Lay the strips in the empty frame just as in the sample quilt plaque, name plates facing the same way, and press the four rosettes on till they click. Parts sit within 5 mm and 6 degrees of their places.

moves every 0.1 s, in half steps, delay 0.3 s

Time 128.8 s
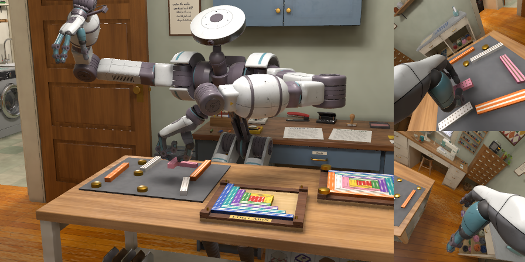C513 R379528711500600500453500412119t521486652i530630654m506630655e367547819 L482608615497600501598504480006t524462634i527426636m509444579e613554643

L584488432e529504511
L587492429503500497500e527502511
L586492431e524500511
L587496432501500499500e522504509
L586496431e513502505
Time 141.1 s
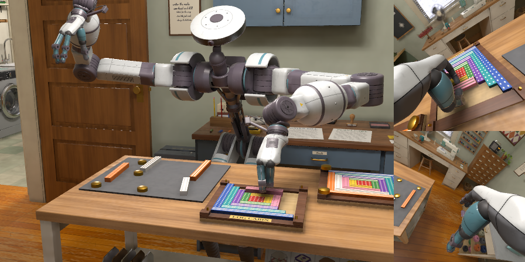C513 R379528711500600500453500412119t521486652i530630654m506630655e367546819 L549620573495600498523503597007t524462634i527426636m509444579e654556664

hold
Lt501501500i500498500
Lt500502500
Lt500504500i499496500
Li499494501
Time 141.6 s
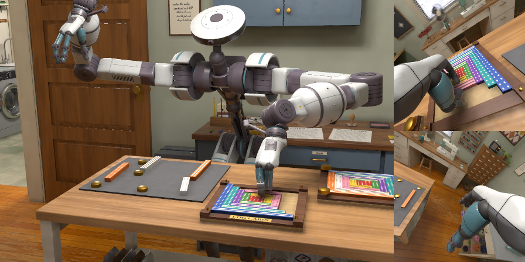C513 R379528711500600500453500412119t521486652i530630654m506630655e367546819 L548621572495600498523503597007t524463633i527426635m509444579e653556663

Lt500502500i499494501
L500500500i499495501
L499492499
L497482500
L494468503500504500500t500499500i500499500m500501504
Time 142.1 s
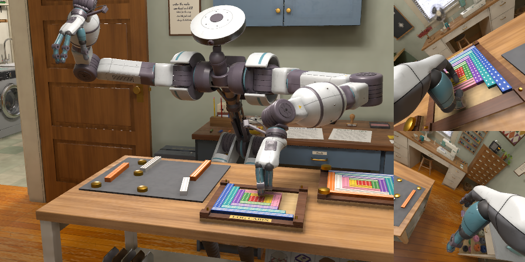C513 R379528711500600500453500412119t521486652i530630654m506630655e367546819 L548621572495600498523503597013t524466633i526421635m509444579e653556663

L487462507500510500500i500501500m500500507
L471462513500520500500i500501499m500500507
L456468520500528500500t500499500m500500508
L447476522499532499500t500499500m500500507e483486488
Re500502500 L445482524499536499500m500501506
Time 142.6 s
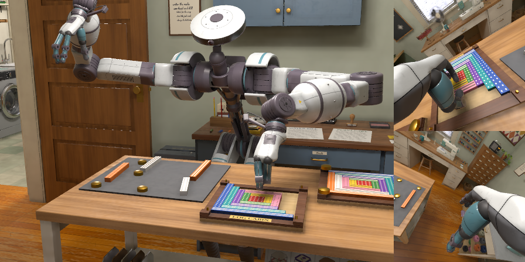C513 R379528711500600500453500412119t521486652i530630654m506630655e367546819 L547615572495600498526503596014t524466633i526418636m509445582e653555663

L445486527500536500500e482492487
L445492527501536499500
L444490525500536500500
L445496524500536500500
L444496525500536500500
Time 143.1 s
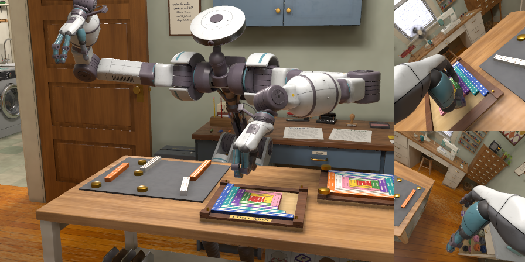C513 R379528711500600500453500412119t521486652i530630654m506630655e367547819 L533609579496600499554503584012t524465633i526419635m509446592e649553660

L444498525500536500500
L444502525500536500500e469496482
Re500500500 L445502524500536500500
L445504527499536501500
L445510527500536500500
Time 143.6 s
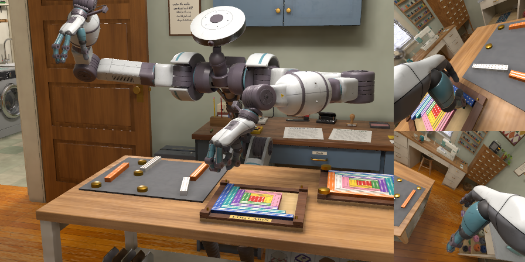C513 R379528711500600500453500412119t521486652i530630654m506630655e367547819 L518607585497600500579503562012t524465633i526419635m509446592e641553655

L445506524500536500500
L444510525500536500500e455508479
L445516524499536501500e453508479
L445522527499536501500
L453528523500532500500
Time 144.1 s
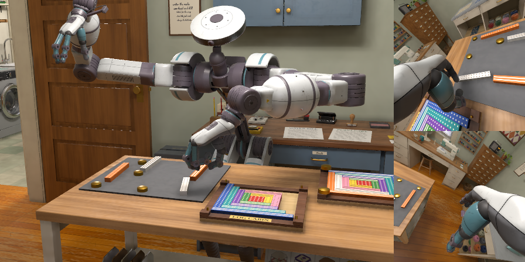C513 R379528711500600500453500412119t521486652i530630654m506630655e367547819 L503609592497600500595503532012t524465633i526419635m509446592e631555650

L461532517500524500500
L476532509500514500500
L490526504500508500500
L499514501
hold
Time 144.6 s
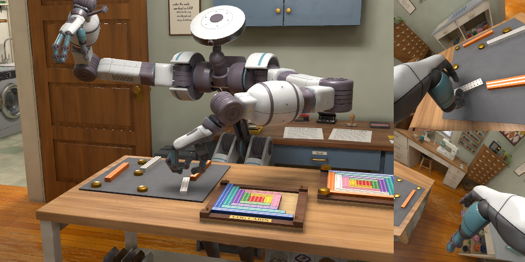C513 R379528711500600500453500412119t521486652i530630654m506630655e367546819 L490615598496600500600504502012t524465633i526419635m509446592e619559644

hold
hold
L501510501
L503520503
L504522502e504502502
L503518500t500499500i500501500
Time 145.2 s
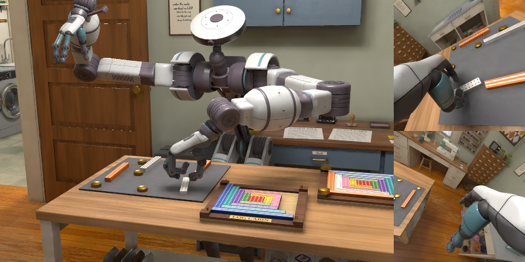C513 R379528711500600500453500412119t521486652i530630654m506630655e367546819 L489619599496600500600504499012t524465633i526419635m509446592e617561644

L500510500t500496500i501505500
L500506500
L499502499i501505500
Lt500498500i500504500
hold
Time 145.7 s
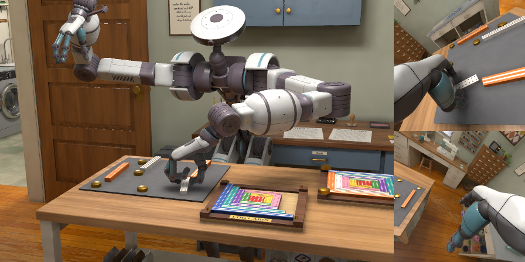C513 R379528711500600500453500412119t521486652i530630654m506630655e367546819 L489623599496600500600504499010t524464633i526420635m509446592e618562644

Lt500499498i500503498
Lt501492495i502510495m500500497
Lt502485492i503515491m500501496
Lt502486493i503514493
L500498500t502484493i503515493m500500496
L500494500t502485493m500500496
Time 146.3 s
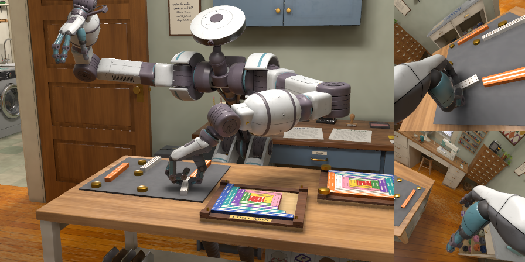C513 R379528711500600500453500412119t521486652i530630654m506630655e367546819 L489623599497600500600503499006t524462633i527425635m509446592e618562644

L500484500t501485494i502514493m500500496
L501476501t501487494i501513493m500500496
L504466499t501488495i501512494m500500496
L510460493i502511495m500500496
L530452480500502500500t501489495i502510495m500499497e517480506
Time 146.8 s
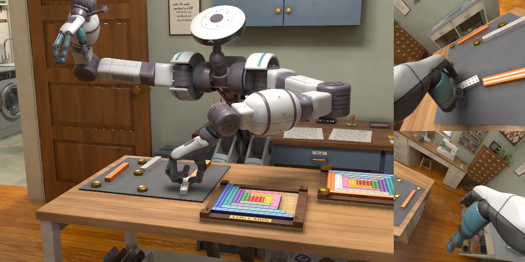C513 R379528711500600500453500412119t521486652i530630654m506630655e367546819 L489622599496600500600504499005t524462633i527426636m509446585e618562644

L553448466500506500500t501490495m500499498e525480509
L574452456503508500500t501491496i502509495m500498498e529488511
L587464449504508499500e531496512
L590472443503508500500i501508496e527498511
L591478442501508499500e524498511
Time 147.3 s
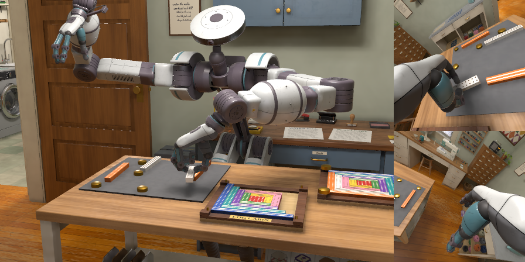C513 R379528711500600500453500412119t521486652i530630654m506630655e367546819 L495610595496600500600504497006t524462633i527426636m509445580e621558645

L592486444501508499500e518498508
L592488444503508497500e510500505
Re499504496 L592492441503508497500e508500506
L592500441501508499500e503498500
L594506442501508499500
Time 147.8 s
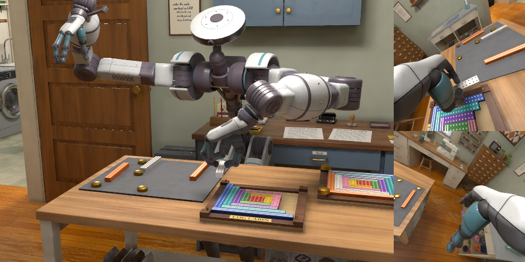C513 R379528711500600500453500412119t521486652i530630654m506630655e367546819 L519603581496600502599504489007t524462633i527426636m509444579e629557648

L594508442503508497500
L591518442503508497500
L584530446501506499500e475504488
L566542457500504497500
L546546470500504497500
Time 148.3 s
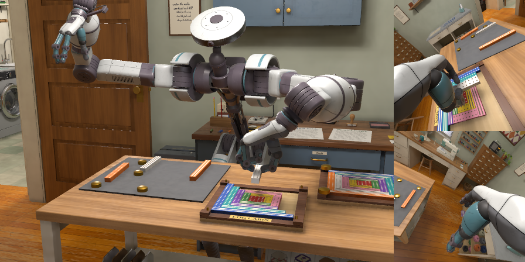C513 R379528711500600500453500412119t521486652i530630654m506630655e367547818 L545603566496600505598504482007t524462633i527426636m509444579e629558648

L525542485
L507528493
hold
L499502501
L500498500499500499500
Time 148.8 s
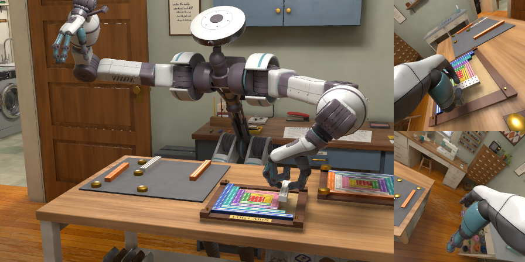C513 R379528711500600500453500412119t521486652i530630654m506630655e367547818 L561613556497600506597505478007t524462633i527426636m509444579e624562646

L500500500
L500502500
L500510500501500499500
L501518499503500500500
L500526497
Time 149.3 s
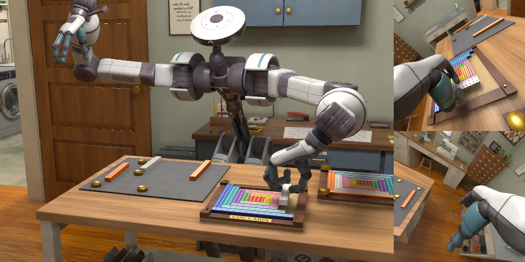C513 R379528711500600500453500412119t521486652i530630654m506630655e367547818 L561615556498600506597504478007t524462633i527426636m509444579e624562646

L499528499
L493520498
L490508495t501493498i501506497
L492502497t500498499i500502499
L497502500t500501500i500499500
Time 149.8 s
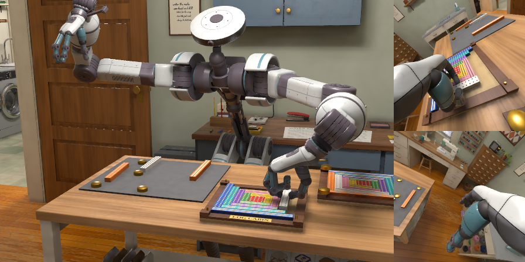C513 R379528711500600500453500412119t521486652i530630654m506630655e367547818 L561620556498600507597504478007t524462633i527426636m509444579e622564646

hold
L500502500t500501500i500498500
Lt500501500i500498500
Lt500503500i499496501
Li499494501
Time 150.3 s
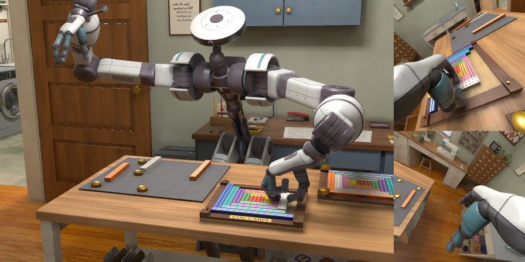C513 R379528711500600500453500412119t521486652i530630654m506630655e367547818 L559621555498600507597504478008t524463634i527426635m509444579e621565645

hold
L500500500i499495500
L500492500
L499482501
L491470508m500501505e507482502
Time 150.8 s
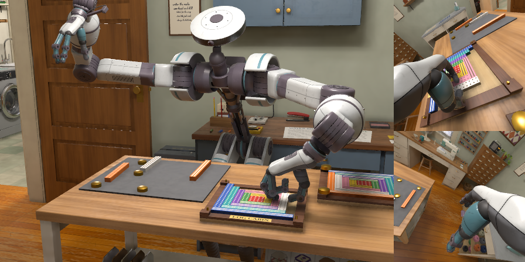C513 R379528711500600500453500412119t521486652i530630654m506630655e367547818 L560621555498600507597504478013t524466634i526421635m509444579e621565645

L482464519t500499500i500501500m500502509e517482506
L463466540m500502509e532486514
L444474558m500500508e538488514
L431476570i500501500m500499506
L428482576499500501500
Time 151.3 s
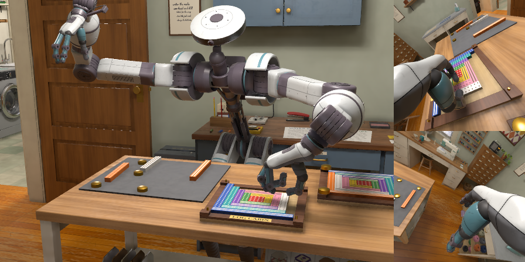C513 R379528711500600500453500412119t521486652i530630654m506630655e367547818 L558615557498600507597504478014t524466634i526418635m509445583e623562646

L427486580
L425490581500502503500e520496509
L425492578e510496505
L424494577e506496503
L424496580e500498500
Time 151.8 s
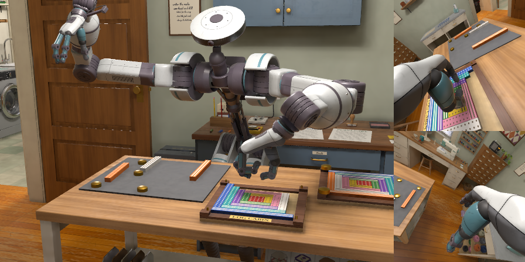C513 R379528711500600500453500412119t521486652i530630654m506630655e367547818 L540610575498600505597503478012t524465634i526419635m509445592e632561650

L424496580499500501500e500498500
L425496578e494496497
L425500578e485498492
L424498577500502503500e479496489
L425502578e475498488
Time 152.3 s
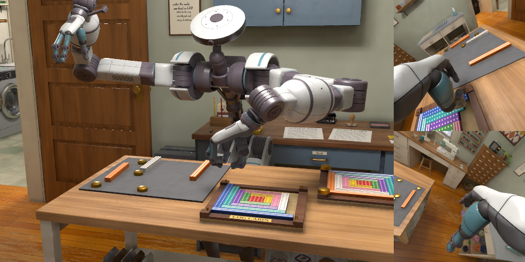C513 R379528711500600500453500412119t521486652i530630654m506630655e367547818 L520608596498600504597503477012t524465634i526419635m509445592e634559651

L425502578e475498488
L425500578499500501500e468496486
L428506578e464496485
L425504578e457494483
L425508578499502501500e457496483
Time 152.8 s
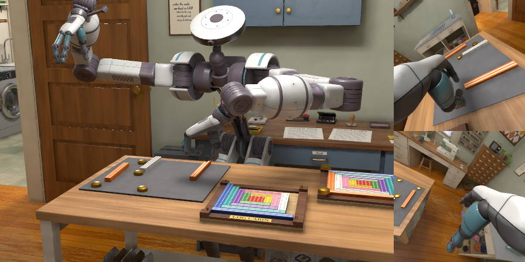C513 R379528711500600500453500412119t521486652i530630654m506630655e367547818 L500608616497600504597503476012t524465634i526419635m509445592e628558648

L424506577e451494483
L427510577e448496483
L427512577499500501500e440496483
L427516577e435496484
L430518574e434498485
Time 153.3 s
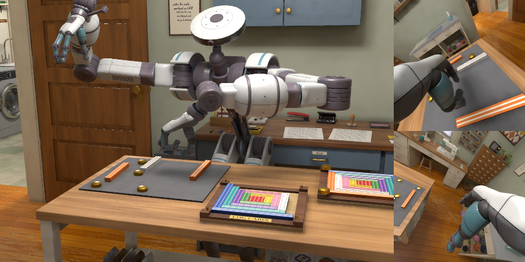C513 R379528711500600500453500412119t521486652i530630654m506630655e367547818 L479609637498600502597503476012t524465634i526419635m509445592e616556644

L439524563e440502488
L452530551e451508491
L469526532
L488526517
L498514504
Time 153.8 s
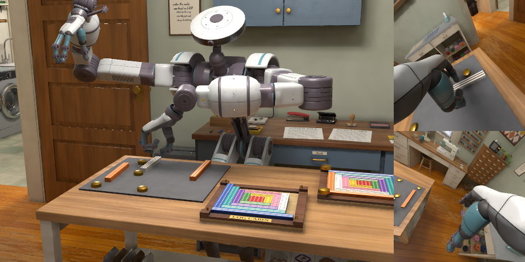C513 R379528711500600501453500412119t521486652i530630654m506630655e367547818 L461614657498600501597503476012t524465634i526419635m509445592e599556639

L500504500499502501500
hold
hold
L499510499
L499520499
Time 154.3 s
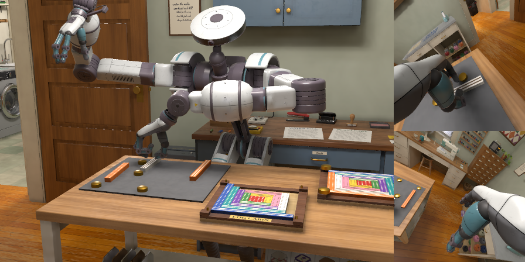C513 R379528711500600500453500412119t521486652i530630654m506630655e367547818 L456619661497600501597503475012t524465634i526419635m509445592e595558639

L499522499
L499516499t500499500i500502500
L499510501t500496500i501505500
L499506501i501505500
Lt500496500i501505500
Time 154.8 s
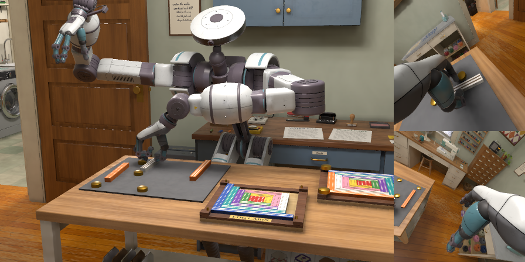C513 R379528711500600500453500412119t521486652i530630654m506630655e367547818 L456622661497600501597503475012t524465634i526419635m509445592e594559639

Lt500502500i500501500
Lt500499498i500503498m500500499
Lm500500498
Lt500496499i500504499m500500497
hold
hold
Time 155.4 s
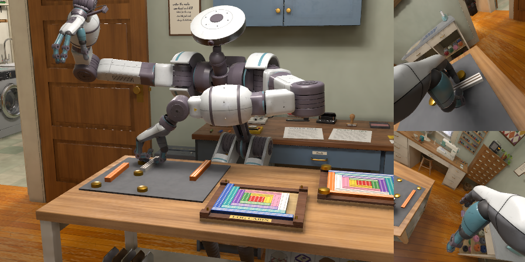C513 R379528711500600500453500412119t521486652i530630654m506630655e367547818 L456623661497600501597503475007t524462633i527425635m509445592e594560639

L501500499t501495498i501505498m500501498
L501496499i501506498
L500486500t501494498m500500497
L500476500i501507497e500482500
L503468497500498500500t500492497i501508496m500500497
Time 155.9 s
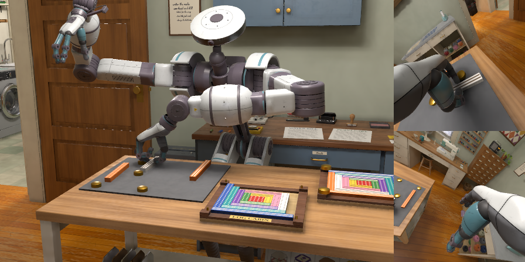C513 R379528711500600500453500412119t521486652i530630654m506630655e367547818 L456623661497600501597503475006t524462633i527425636m509446589e594560639

L510462490500494500500t501491497m500500498
L531456474500484500500t501491496i502509496m500500497
L552454456503476500500t501490496m500499497e563470512
L568458441503468500500i502510495m500500497
L576466435501464499500m500499497
